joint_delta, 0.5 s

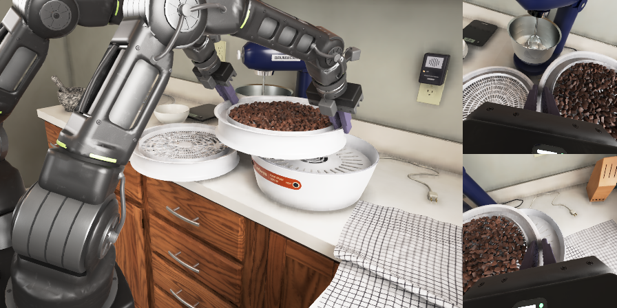R joints -34 33 -51 81 23 35 -25, 726 -272 221, 64 2 -76, 3 -100 0, 13. L joints -56 44 -56 82 12 34 8, 716 82 222, 65 1 -76, 3 -100 1, 13. Torso joints 595. Camera -118 -630 508, 70 59 -39, 65 -76 3

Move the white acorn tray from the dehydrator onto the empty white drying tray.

R326481451612459455559496 L369364352712417438509496 T501
